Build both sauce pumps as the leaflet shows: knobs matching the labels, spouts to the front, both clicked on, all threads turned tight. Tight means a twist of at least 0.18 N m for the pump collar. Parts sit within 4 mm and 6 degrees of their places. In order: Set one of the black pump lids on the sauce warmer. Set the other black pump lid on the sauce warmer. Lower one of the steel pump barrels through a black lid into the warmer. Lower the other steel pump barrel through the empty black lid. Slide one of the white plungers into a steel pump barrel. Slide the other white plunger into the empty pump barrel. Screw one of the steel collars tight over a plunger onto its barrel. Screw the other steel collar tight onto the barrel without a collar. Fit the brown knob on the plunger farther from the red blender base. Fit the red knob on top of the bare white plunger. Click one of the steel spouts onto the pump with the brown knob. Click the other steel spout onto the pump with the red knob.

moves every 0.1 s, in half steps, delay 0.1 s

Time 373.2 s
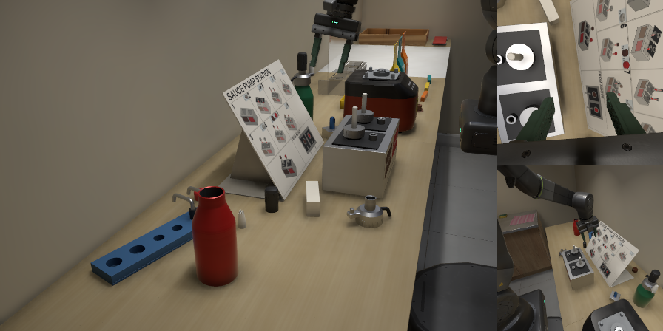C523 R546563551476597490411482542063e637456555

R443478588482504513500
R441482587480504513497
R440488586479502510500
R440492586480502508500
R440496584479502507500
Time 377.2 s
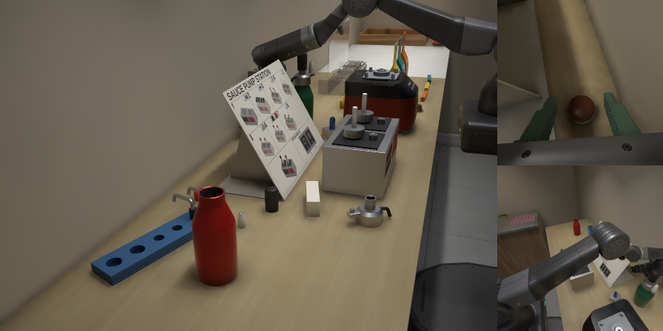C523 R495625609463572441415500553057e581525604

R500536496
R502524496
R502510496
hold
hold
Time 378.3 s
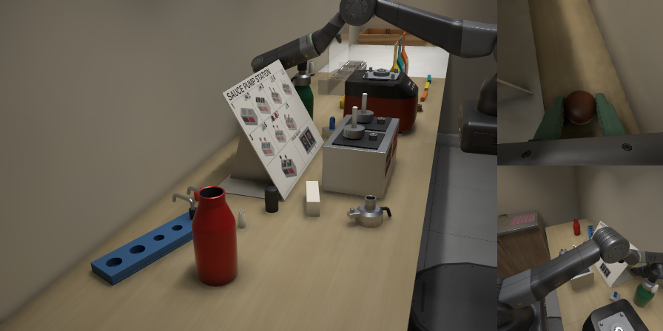C523 R494632608463572442416500554037e579531604

hold
hold
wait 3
R502480501
R503460504
R505440507
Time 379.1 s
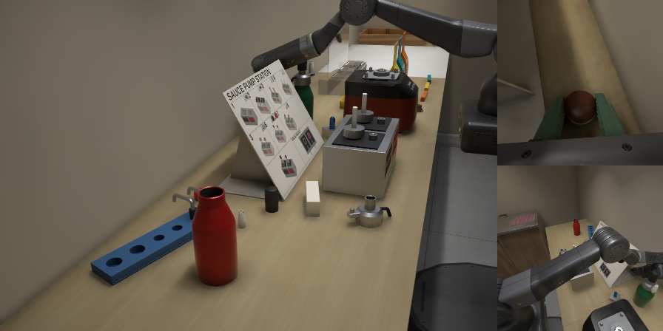C523 R494631608463572442416500554036e580530604

R505430507
R506412510
R508400511
R507392512
R507390512
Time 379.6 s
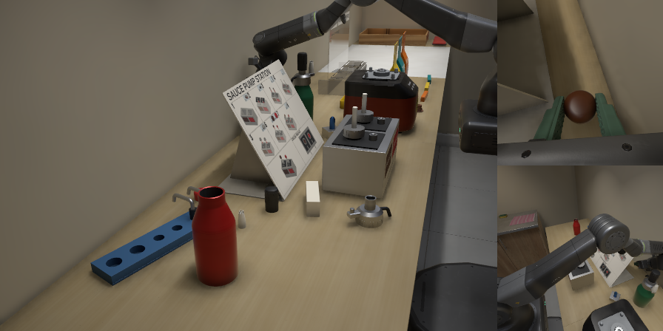C523 R496611611463572442416499554036e584516603

R506392514
R506392514
R507392512
R508390511
R513392504
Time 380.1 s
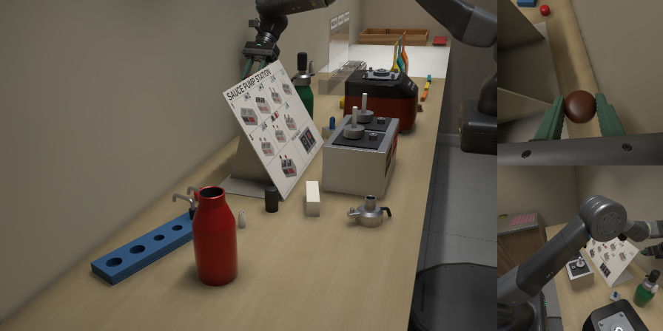C523 R497582614463572442416500554036e592501602

R521396495
R533412469
R546436443498498499500
R557466421
R560488411500498500500
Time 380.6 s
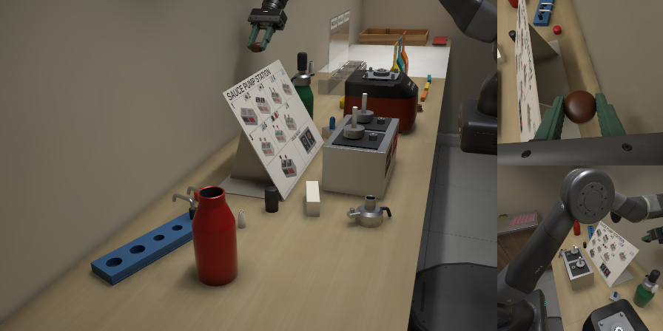C523 R504558609463572441415500553036e602485596

R561500408
R561504408500498500500
R560504409500496500500
R560504409
R562504410
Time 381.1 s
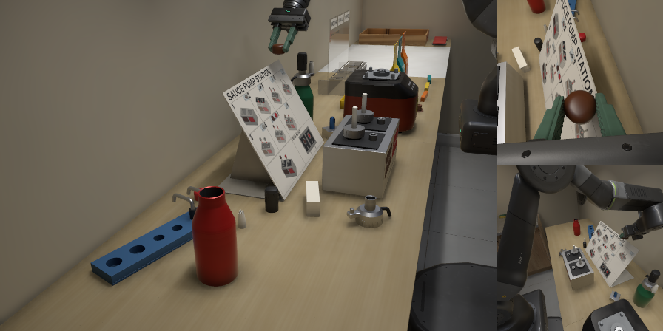C523 R521558583464572441414500552036e617467581

R562504410
R560506409500498500500
R560510409
R560516409
R560520411498498499500
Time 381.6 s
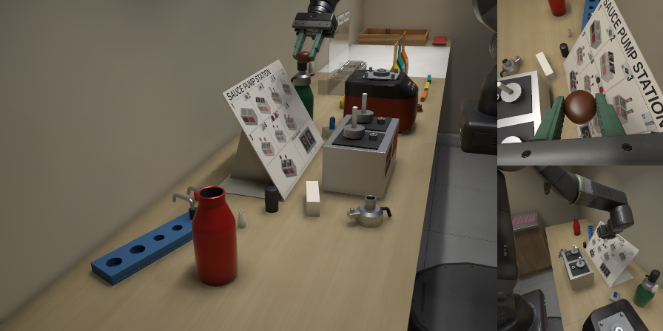C523 R537560559464572441414499551036e630459570

R559524413
R560528416501496498500
R560530414
R558532415500498500500
R552532421
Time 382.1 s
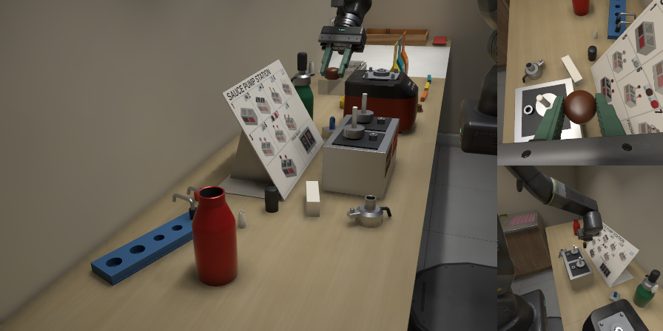C523 R551567538466573440413500549036e635456563

R547534432
R534534454
R519530476
R508516493
hold
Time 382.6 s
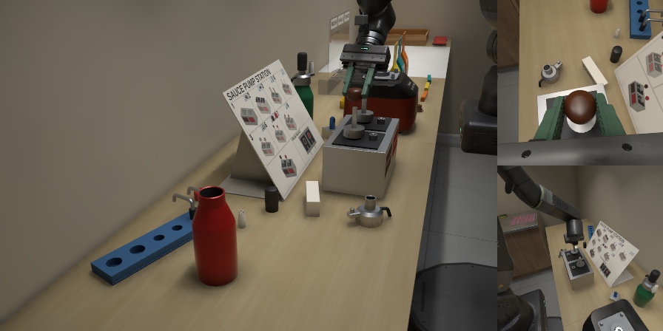C523 R561576523466572440413500549036e635456557

hold
hold
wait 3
R501500503
hold
hold
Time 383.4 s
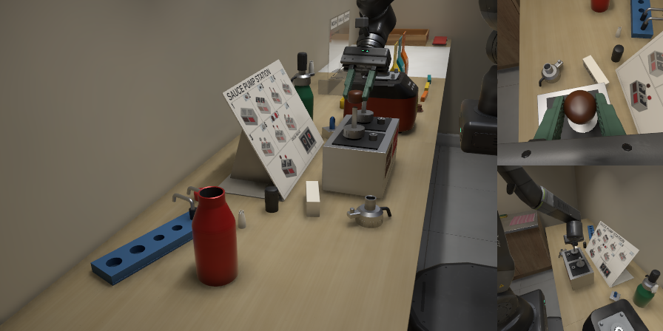C523 R561577523466572440413500549036e635457557

hold
R503508499500498500500
R503516499
R502518501
R502516501
R502516501
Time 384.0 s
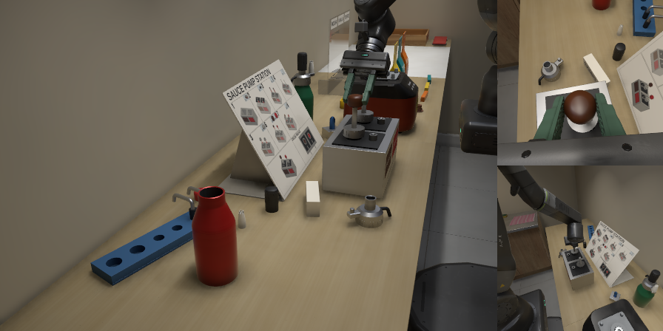C523 R561580522467572440412500548036e632458557

R502516501
hold
hold
hold
R500506500
R499514497
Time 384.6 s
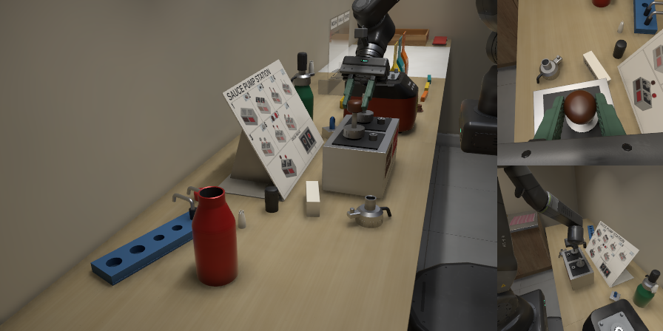C523 R561583522467572440412500548036e629459557

R500522496
R498526495
R498526495
hold
hold
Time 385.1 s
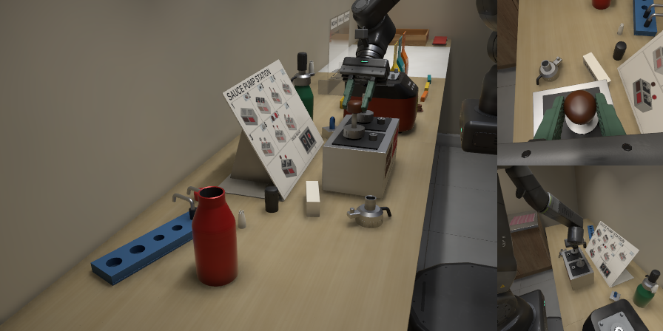C523 R561583522466571439412499548036e628460557

R501518498
R502508501
R501500503
R503494504
R503492504
R503494504
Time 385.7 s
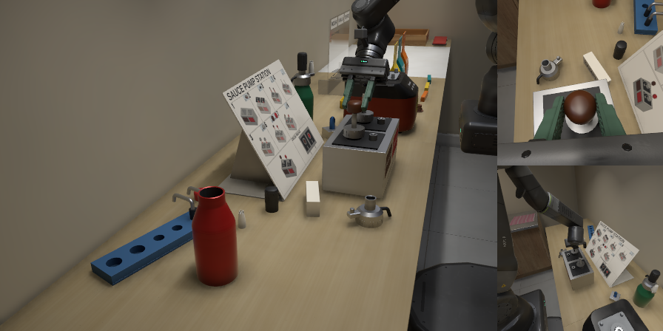C523 R561583522467572439412500548036e629459557

R503500504
R503504504500500500518
hold
hold
R504502502
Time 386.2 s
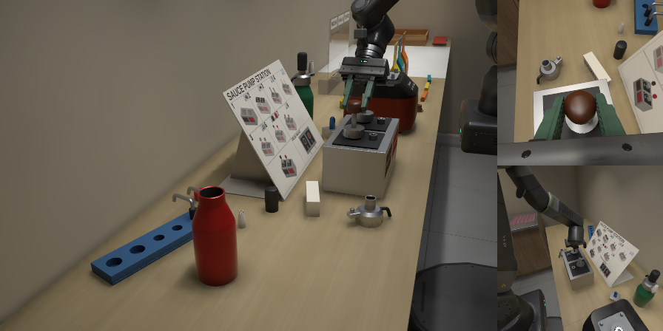C523 R561583522467572439412500548036e628459557

hold
hold
hold
hold
R505484507
R507468512
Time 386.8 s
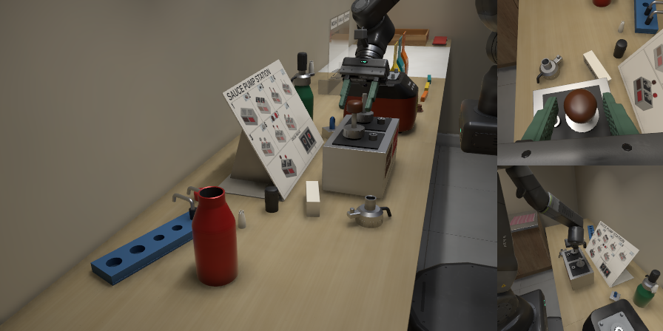C523 R561583523467572439412500548054e628459557

R508450515502500501500
R505444518504500502500
R482452527513498506500
R459470538523494512500
R445486544530490512500
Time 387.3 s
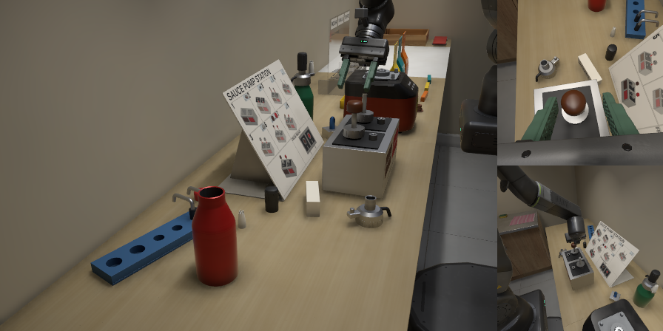C523 R558571529465576445411492546054e640455559

R439496546532488511500
R438502548533488510500
R440506549532488507500
R439514550531486504500
R439520550531484504500
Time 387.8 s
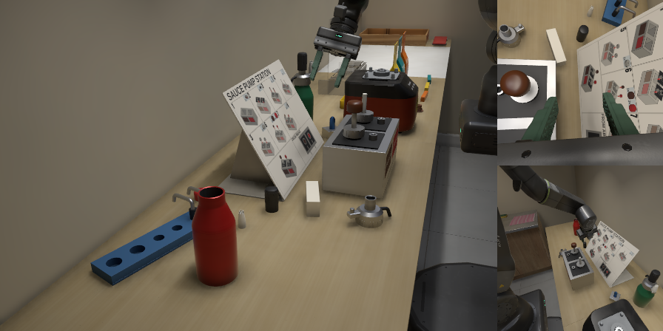C523 R543571541464586463408475532054e634457557

R442528549529484501500
R448534546525486499500
R461532534521490499500
R475522523514492498500
R490510511
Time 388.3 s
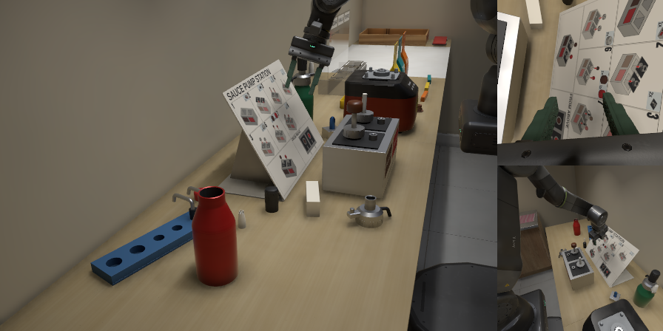C523 R529579552468592479405471514054e620464557

hold
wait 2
R502498501
hold
B500503500
B501511500
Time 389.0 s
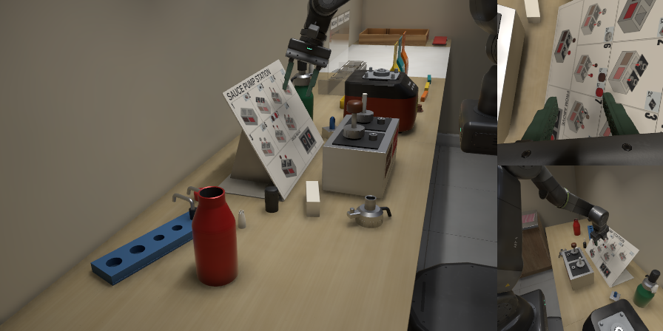C523 R528580553469593480405471512054e617466556

B501523500
B502535500
B502545500
B503553500
B503560500
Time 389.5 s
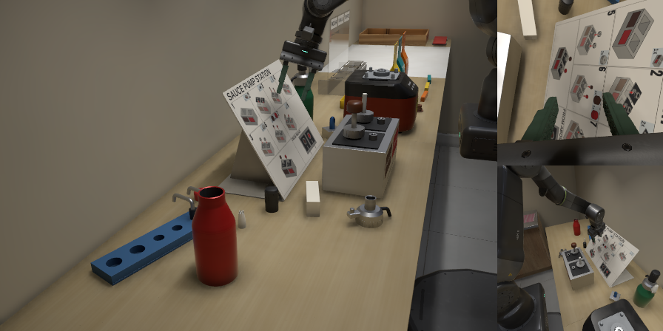C523 R521580538469593479405471512054e609466539

B503564500
B503566499
B503566499
B503564500
B503559500
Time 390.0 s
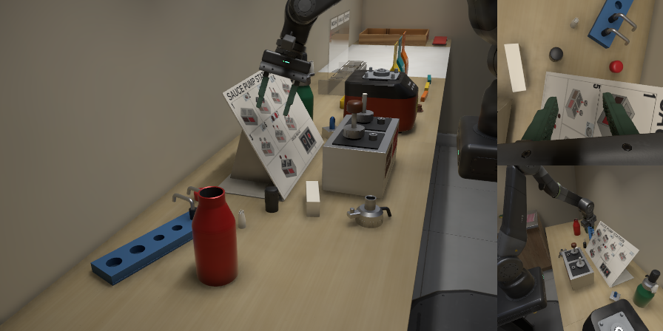C523 R509580509469593480405471512054e598466513

B503552500
B502544500
B502534500
B501522500
B501510500
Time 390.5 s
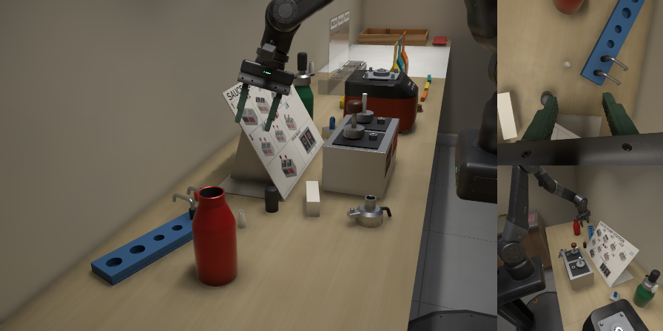C523 R497580484469593480405471512054e587466487

hold
hold
hold
hold
hold
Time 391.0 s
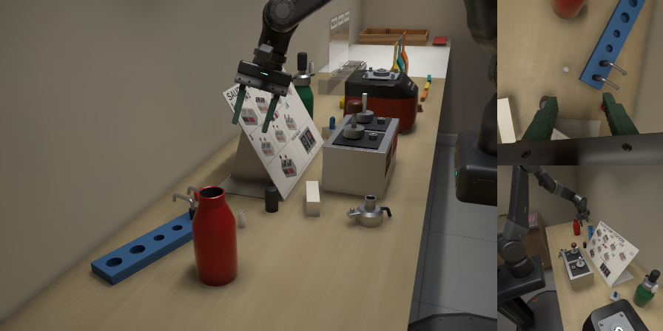C523 R497580483469593480405471512054e586466487

hold
hold
R490502493503498499500
R472510488507496499503
R452526494513490495500
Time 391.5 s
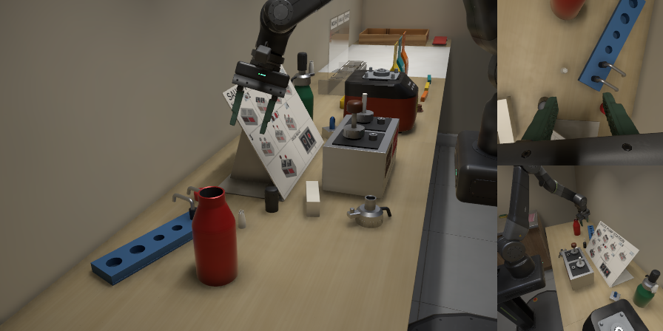C523 R495581482469593481405471511054e585466486

R437538507519486494500
R429548521522480491500
R429552532522478486500
R429554541520476483500
R431554544516476481500
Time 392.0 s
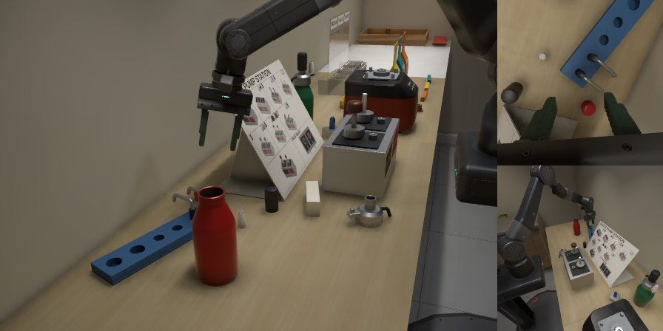C523 R475594487483598495402482488057e563486483

R438556549512476481500
R447558554509476482500
R466560564505480485500
R489560568501486489500
R508560560501492494500
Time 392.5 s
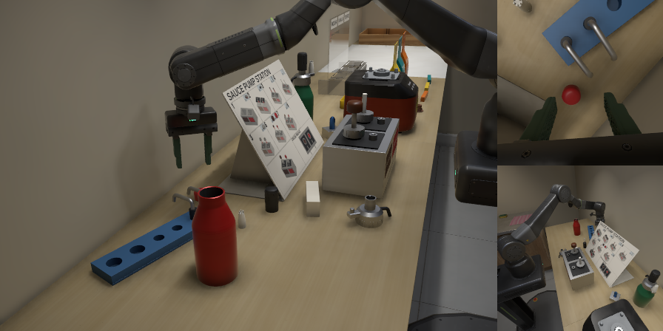C523 R463609501498600500405498470057e548508487

R516560544
R513552524500500500500
R506538510
R502520501
hold
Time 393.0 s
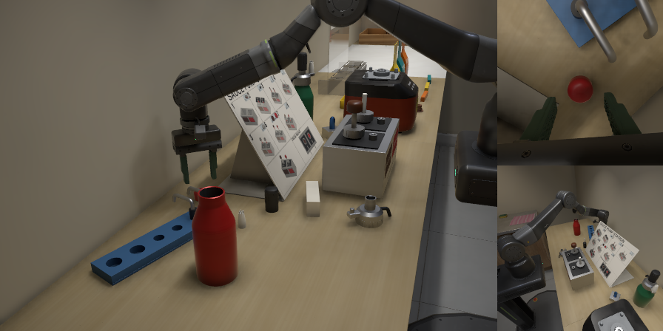C523 R465622509500600500405500467057e544517493

hold
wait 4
R504496502
hold
hold
hold
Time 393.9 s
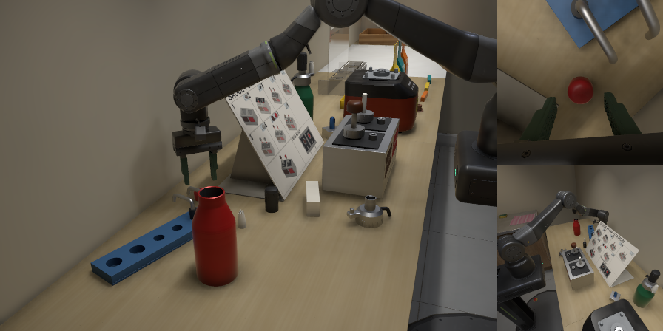C523 R465622509500600500405500468057e544517493

R502512501
R502528501
R500540500
R500544500
R502538501
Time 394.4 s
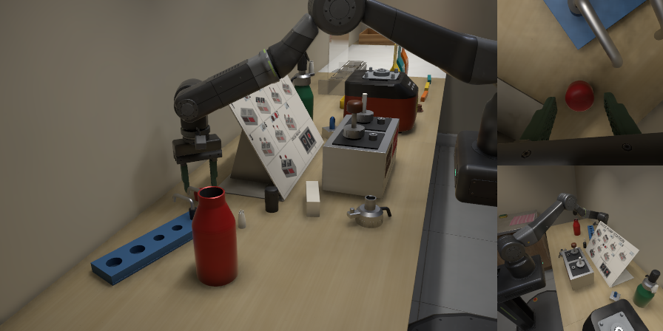C523 R465629509500600500405500468057e543521493

R504526502
hold
hold
R503498499
R503500499499500502460
R502500501499500502460
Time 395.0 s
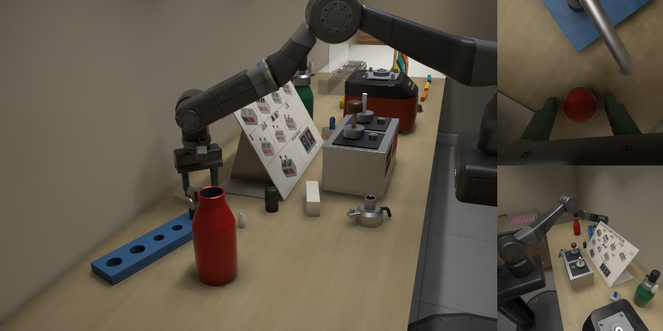C523 R465634509500600500405500468057e542524493

R502498501500500500460
R502498501500500500460
R502498501500500500463
hold
hold
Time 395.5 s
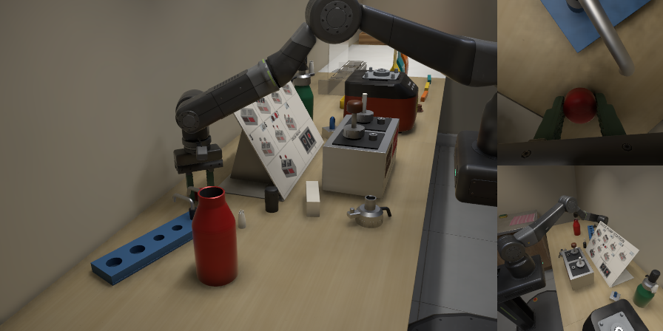C523 R465634509500600500405500468036e542525493

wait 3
R502480496
R502460492
R503434481
R504420469
R506408456
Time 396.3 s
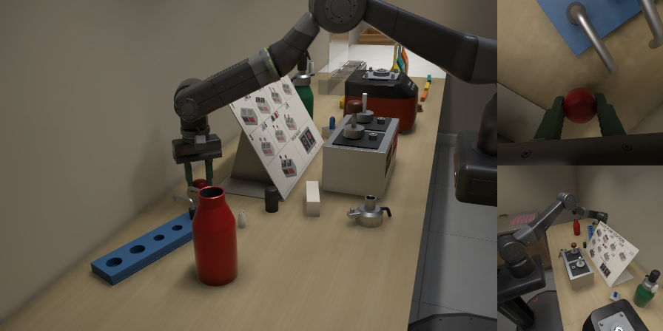C523 R465624506500600500405500468036e543520492

R511404452500498500500
R521400453
R533400461500496500500
R551406469
R564412478500494500500
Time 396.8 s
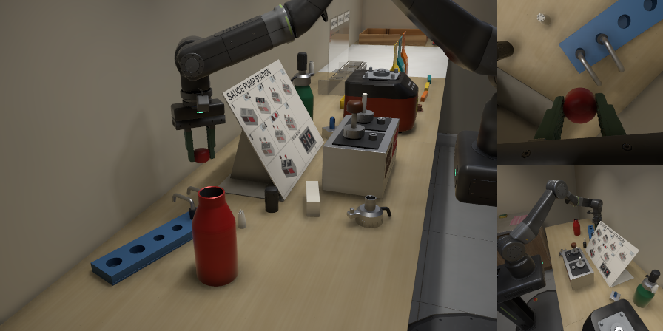C523 R470599494499600500406499465036e552501485

R576418486500494500500
R582422492499494497500
R587426501499494497500
R589432509500494500500
R593440519500494500500
